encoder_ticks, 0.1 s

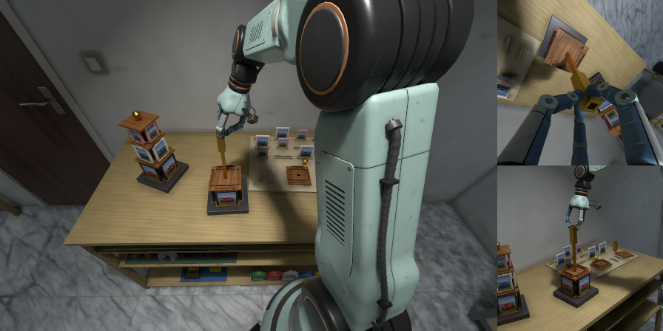R joints 16 15 94 21 64 -84, 502 -62 361, 15 27 -95, 48 82 31, 11, tips 0 -2 145, 17 9 145, -17 9 146. Torso joints 312. Base. Head -34 47. Camera 35 166 764, 56 -38 -73, -56 -83 0
2230,2214,3116,2287,2776,1089,11,0,-2,145,17,9,145,-17,9,146,312,0,0,2048,1661,2586

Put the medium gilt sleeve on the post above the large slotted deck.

2244,2239,3172,2338,2704,1022,0,0,3,142,-5,3,133,6,3,134,312,0,0,2048,1662,2586
